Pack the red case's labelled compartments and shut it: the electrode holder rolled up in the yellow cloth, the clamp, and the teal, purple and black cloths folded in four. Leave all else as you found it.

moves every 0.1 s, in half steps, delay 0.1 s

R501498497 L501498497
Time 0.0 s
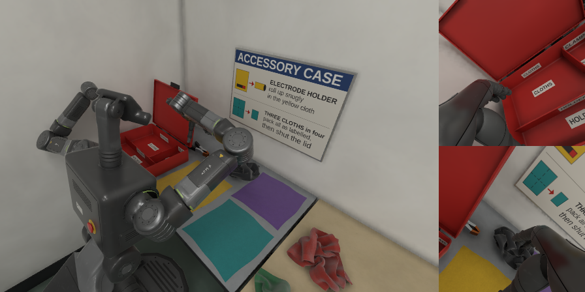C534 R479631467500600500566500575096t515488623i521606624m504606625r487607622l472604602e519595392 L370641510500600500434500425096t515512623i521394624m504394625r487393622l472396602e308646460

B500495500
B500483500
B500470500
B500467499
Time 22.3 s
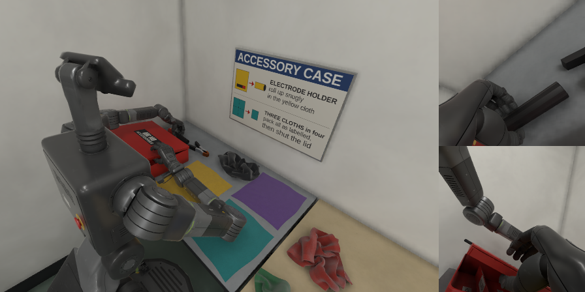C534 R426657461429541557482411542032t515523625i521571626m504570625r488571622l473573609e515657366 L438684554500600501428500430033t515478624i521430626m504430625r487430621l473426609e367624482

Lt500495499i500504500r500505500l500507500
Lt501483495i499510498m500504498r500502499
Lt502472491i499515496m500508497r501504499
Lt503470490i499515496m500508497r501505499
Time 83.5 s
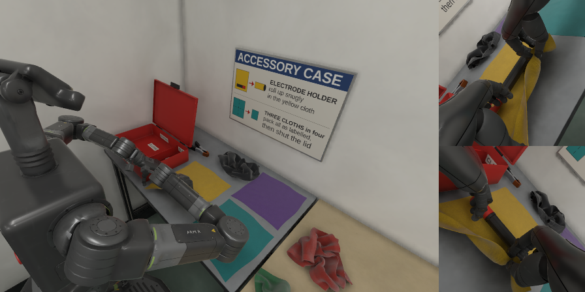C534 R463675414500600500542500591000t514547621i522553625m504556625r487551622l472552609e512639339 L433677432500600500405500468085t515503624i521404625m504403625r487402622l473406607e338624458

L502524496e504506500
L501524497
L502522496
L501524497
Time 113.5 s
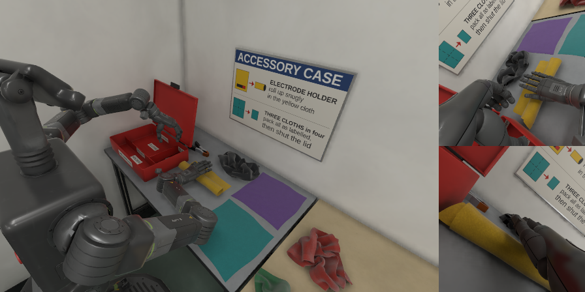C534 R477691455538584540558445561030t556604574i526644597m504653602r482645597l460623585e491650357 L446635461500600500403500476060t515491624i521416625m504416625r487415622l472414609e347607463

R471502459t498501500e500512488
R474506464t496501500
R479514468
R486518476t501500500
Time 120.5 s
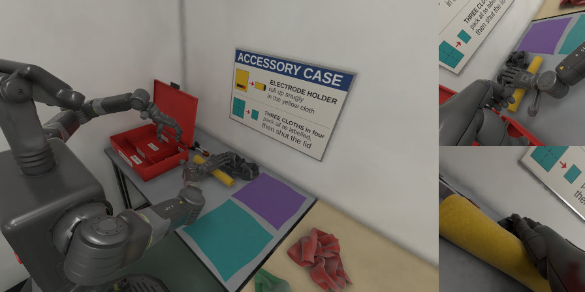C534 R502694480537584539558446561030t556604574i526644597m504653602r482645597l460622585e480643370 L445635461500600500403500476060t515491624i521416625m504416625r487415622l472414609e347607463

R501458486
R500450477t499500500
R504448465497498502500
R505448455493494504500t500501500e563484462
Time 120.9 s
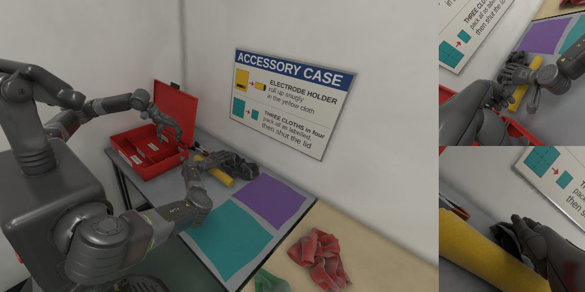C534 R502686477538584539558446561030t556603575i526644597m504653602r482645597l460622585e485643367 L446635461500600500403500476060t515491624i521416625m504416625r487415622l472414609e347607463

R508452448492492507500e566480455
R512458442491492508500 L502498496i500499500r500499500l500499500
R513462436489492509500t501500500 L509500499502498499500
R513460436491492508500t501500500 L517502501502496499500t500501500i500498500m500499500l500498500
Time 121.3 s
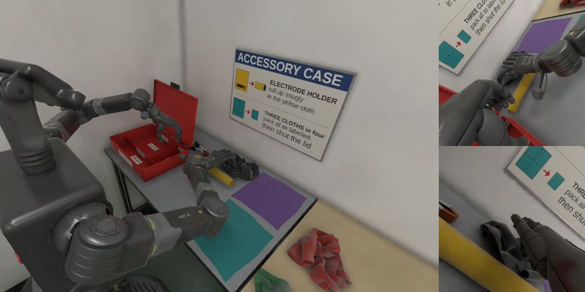C534 R504677464531588535556453568030t556604575i526644597m504653602r482645597l460622585e502639355 L446635461500600500403500476060t515491624i521416625m504416625r487415622l472413609e347607463

R513460436491492508500 L525504503502492499500l501499500
R513462436491492508500t501500500 L533506504501488497500t500502500i500498500m500498500r500498500l501500501
R516462437488492507500t499500500e547468451 L541508506501486497500l501500500
R518462438488490507500e544464450 L544508506502484496500t500503500i500498500m500497500r500498500l500498500
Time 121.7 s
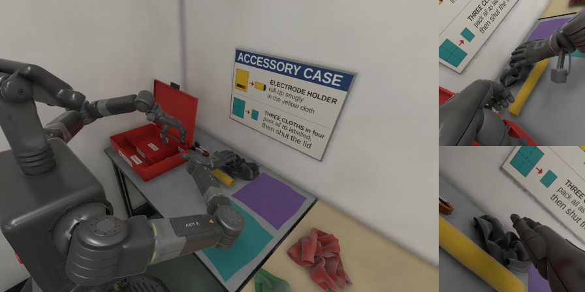C534 R507669451524592531554461574030t558603574i526644597m504653602r482645597l460622585e512634344 L453637463501600501405502468063t515492624i521414625m504414625r487413622l473412609e353608463

R521462438488490507500t499500500e540464446 L544508506502484496500m500498500
R520464437488488507500t499501500e536466443 L544508506502484496500t500503500i500498500m500498500r500498500
R520464437488488507500t498501500e533466443 L544508506502486496500l500499500
R523464437488488507500t499501500e530466445 L544508506502486496500t500502500i500498500m500498500r500498500l500499499
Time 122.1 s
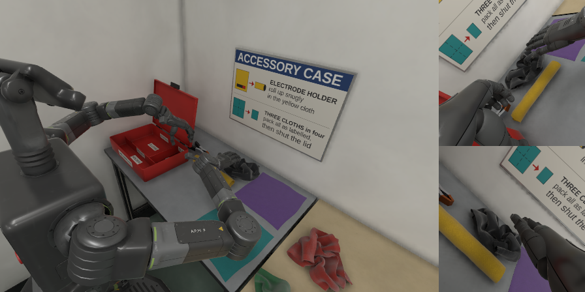C534 R510663440518595525550469581030t556604574i526644597m504653602r482645597l460622585e518629335 L461639465503600502409504459068t515495624i521412625m504412625r487412622l472409609e360608464

R524464439488488507500e525464445 L544508506502484496500
R524464439488488507500 L542508507502484496500t500502500i500498500m500498500r500498500l500498499
R521466438486488508500t499500500 L542508507502484496500
R521466438486488508500t501500500 L539512507502486496500t500502500i500498500m500498500r500498500l499495498
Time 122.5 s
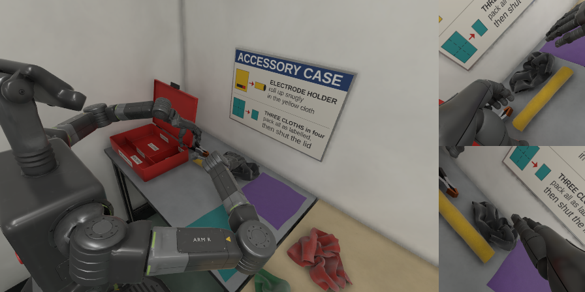C534 R515655425511598517544480588029t555604574i526644597m504653602r482645597l460622585e524620320 L472641467506600504415507448072t515497624i521410625m504410625r487409622l473411609e371610463

R519466442488488507500t501500500 L538516505502486496500
R518468449490490506500 L536518506502486496500
R515476458491492505500t499500500 L536520506502488499500
R511482468493494504500 L534524505502490499500
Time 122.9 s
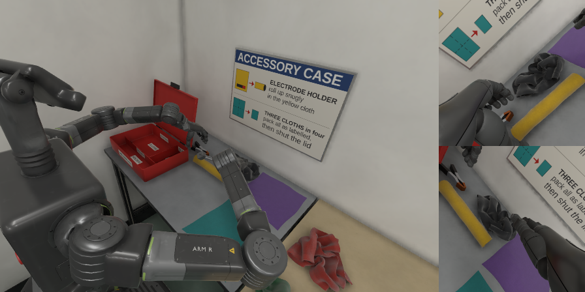C534 R519650415505599511538488592030t556604574i526644597m504653602r482645597l460622585e526616313 L479644468507600505420509441074t515498624i521408625m504409625r487408622l473410609e377611462

R503490482 L531528505502492496500
L528530504502492496500
L527530502503494498500
L527532502503492498500
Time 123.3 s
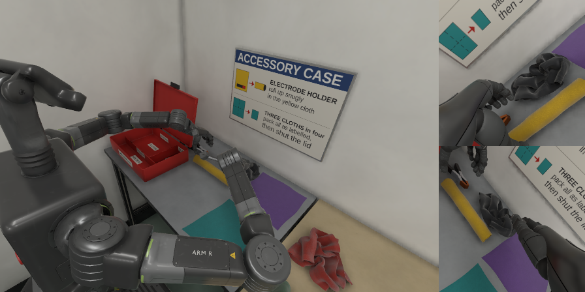C534 R520648412504600509536490593030t555604574i526644597m504653602r482645597l460622585e526614309 L486651469508599507424511436074t515498624i521408625m504408625r487408622l473410609e384614460

L527534502502492496500e529512490
L527532502501492497500
L525530503502494499500
L524528502502494499500
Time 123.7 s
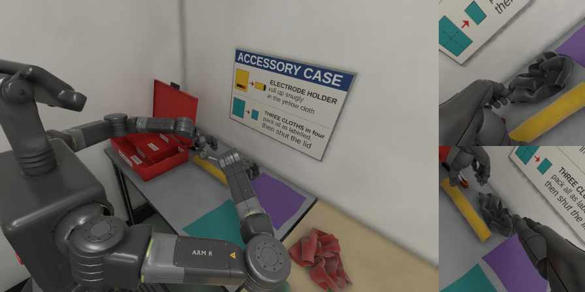C534 R520648412504600509536491593030t555604574i526644597m504653602r482645597l460622585e526614309 L492658470509599508427512432074t515498624i521408625m504408625r487408622l473410609e389617458

L518524503503494498500
L511516503
L504506500501498497500
L500500500
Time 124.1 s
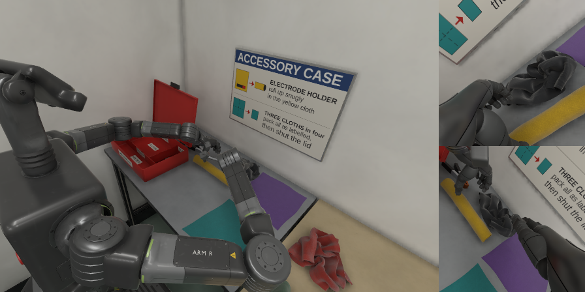C534 R520648412504600509536491593030t555604574i526644597m504653602r482645597l460622585e527614309 L496663471509599510430514430074t515498624i521408625m504408625r487408622l473410609e394620455

hold
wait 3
L497498502
R496498500
L496498500
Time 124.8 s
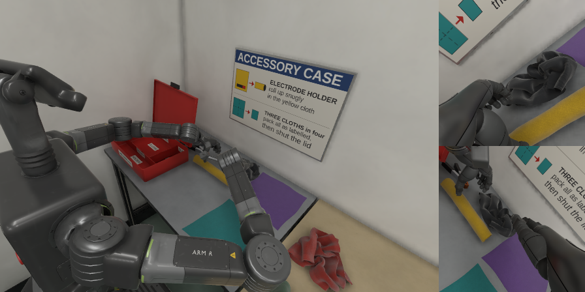C534 R520648412504600509536491593030t555604574i526644597m504653602r482645597l460622585e526614309 L496663471510599510430514430074t515498624i521408625m504408625r487408622l473410609e394620455

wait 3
Rt504498501i500498502
Rt519481511i499490510m500494506r501498503
Rt522452530i497478520m500483515r502490510l502497504
Rt500425544i496471522m500467520r504479518l506492509
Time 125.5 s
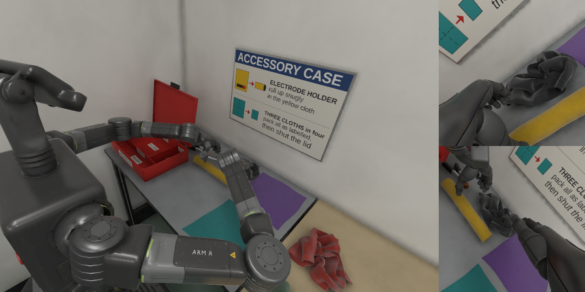C534 R520648412504600509536491593032t561600577i526641600m504652603r482644598l460622585e527614309 L496663471510599510430514430074t515498624i521408625m504408625r487408622l473410609e394620455

Rt456410540i496472517m500466516r504469519l509486514
Rt444428522m500475509r503479512l509485512
Rt458458504m500485503r502484507l506490508
Rt482481497m500492501r501492503l503495503
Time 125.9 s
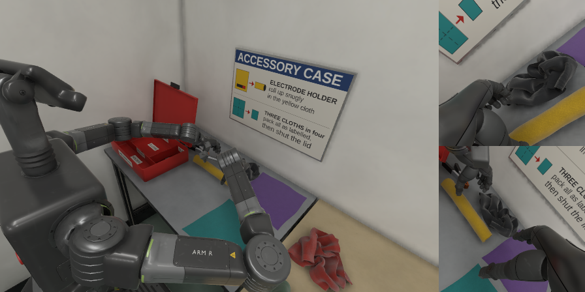C534 R520648412504600509536491593089t538506626i521607624m504614624r487615619l469609599e527614309 L496663471510599510430514430074t515498624i521408625m504408625r487408622l473410609e394620455

Rt490493498
Rt493497499 L497502499
Rl501499501 L498508501
L498520501t500497500i500502500m500501500r501501500l499497499
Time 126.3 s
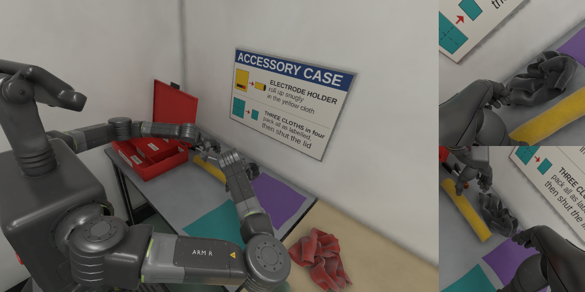C534 R520648412504600509536491593096t517488623i521604625m504607625r488607622l472604602e527614309 L496663471510599510430514430074t515498624i521408625m504408625r487408622l473410609e394620455

Rl500499501 L498532501t501492500i500504500m500502500
Rl500501499 L497538499t500498500i500501500m500501500r500502500l499498499
L498540501t500501500i499500500m500501500
L498540501t500502500i500501500m500502500r500502500l500499500
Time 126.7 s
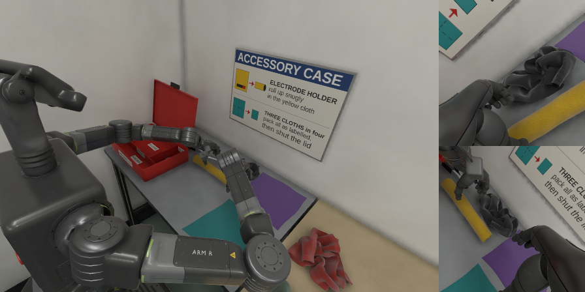C534 R520648412504600509536491593096t515488623i521604625m504607625r488607622l472603603e527614309 L496669471510599510430514430067t515493625i521411625m504410625r488409622l473409609e394624455

L500540500i500501500r500501500
L499540498t500498500m500501500r500502500l500499500e505514492
L499540498t500493500i500503500m500501500r500501500
L498534501t500499500i500501500r500501500
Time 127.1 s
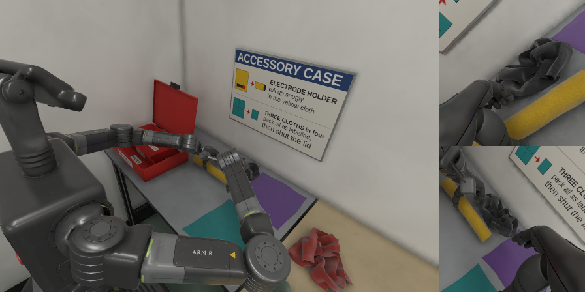C534 R520648412504600509536491593096t515488623i521604625m504607625r488607622l473601604e526614309 L496678471510599510430514430068t515495625i521411625m504411625r487411622l472409609e394628453

L498526501i500501500
L498514501
hold
hold
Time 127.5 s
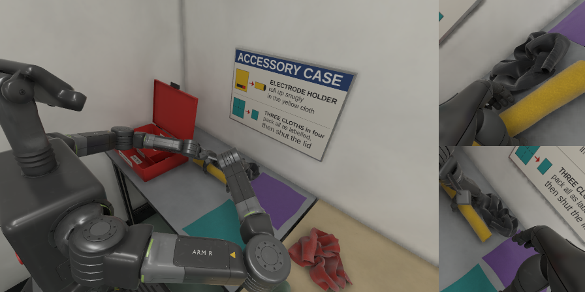C534 R520648412504600509536491593096t515488623i521604625m504607625r488607622l473601604e526614309 L496684472510599510430514430066t515493625i521413625m504412625r487412622l473411609e395630452

hold
Lt500496500i500505500m500505500r500505500l500503500
Ll500503500
Lt500496500i500505500m500505500r500505500
Lt500496500i500505500m500505500r500505500l499499499
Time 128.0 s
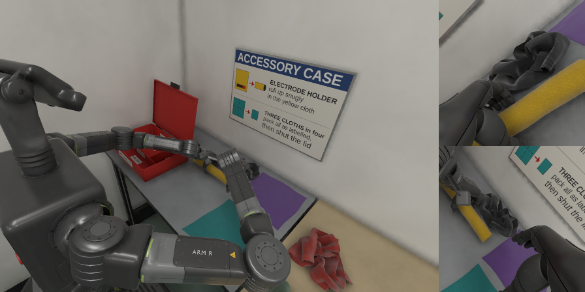C534 R520648412504600509536491593096t515488623i521604625m504607625r488607622l473601604e526614309 L496684471510599510430514430058t515490625i521417625m504416625r487416622l474416611e395630452

Lt500496500i500505500m500505500r500505500l499497498
Lt500496500i500505500m500505500r500505500
Lt500496500i500505500m500505500r500505500l499492498
Lt500496500i500505500m500505500r500505500
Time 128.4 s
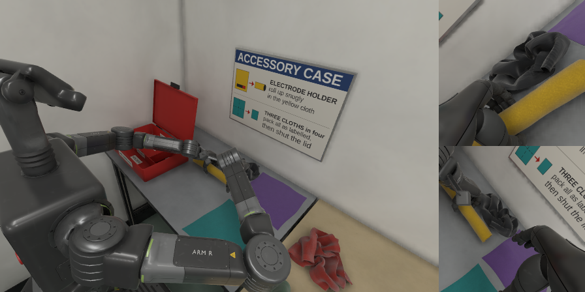C534 R520648412504600509536491593096t515488623i521604625m504607625r488607622l473601604e526614309 L496684472510599510430514430048t515486625i521423625m504422625r488422622l474417611e395630452

Lt500496500i500505500m500505500r500505500
Lt500496500i500505500m500505500r500505500
Lt500496500i500505500m500505500r500505500
Lt500495500i500505500m500505500r500505500
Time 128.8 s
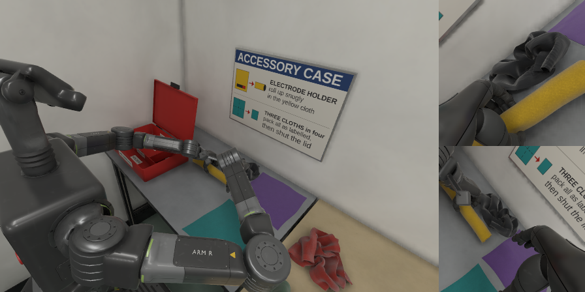C534 R520648412504600509536491593096t515488623i521604625m504607625r488607622l473601604e526614309 L496684472510599510430514430038t515481625i521429625m504428625r488428622l473410609e395630452

Li500506500m500505500r500505500
Lt500494500i500506500m500506500r500505500
Lt500498499i500507499m500506499r500506500
Li500508499m500507499r500506500
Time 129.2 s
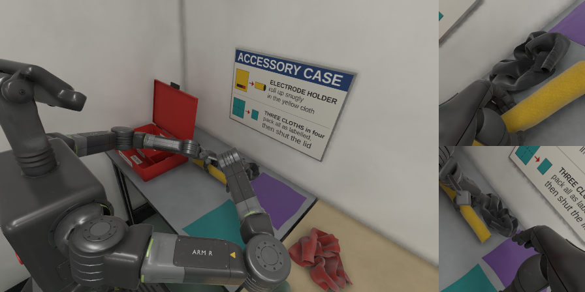C534 R520648412504600509536491593096t515488623i521604625m504607625r488607622l473601604e526614309 L497684472510599510430514430036t515482625i521432626m504431626r487432622l472410609e395630452

Lt500497499i500508499m500507499r500507499
Lt500497500r500507499
Lt500497499i500502499m500506499r500507499
Lm500507499
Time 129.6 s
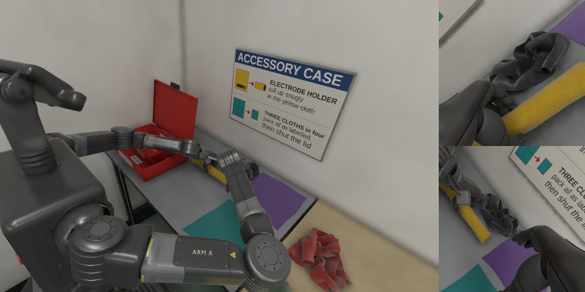C534 R520648412504600509536491593096t515488623i521604625m504607625r488607622l473601604e526614309 L497684472510599510430514430035t515487625i521437626m504437626r487437622l472410609e395630452

Lt500496500r500507499
Lt500497500m501504499
Lt500486499i500505499m501504498r501503499
Lt501474496i499510497m501506497r501505498
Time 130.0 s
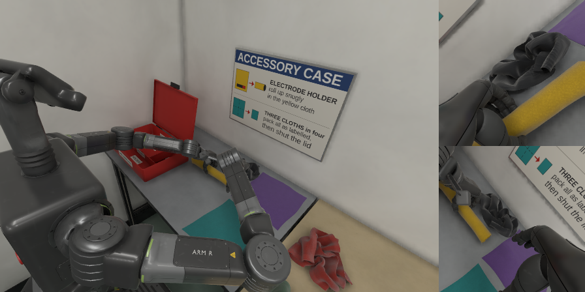C534 R520648412504600509536491593096t515488623i521604625m504607625r488607622l473601604e526614309 L496684472510599510430514430036t516489625i521438625m504439626r487440622l472410609e395630452

Lt502465492i499514495m500508496l500501500
Li499514495m500510496
hold
Li499515495l501502500
